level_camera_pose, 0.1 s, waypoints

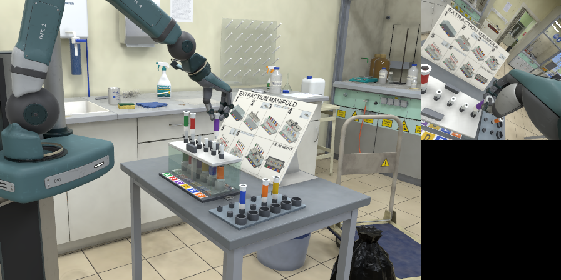R 25 220 1159, 1 100 8, 92 -4 39, 6, tips 15 36 124, 24 56 125, 6 57 125. Base. Camera 464, 1 25 97, 100 -3 0
R506555540501600508592496539006t500500500i500500500m500500500 B500500500

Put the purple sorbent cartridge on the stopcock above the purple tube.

R495555560502600508582494558000t502514495i498493497m499494498
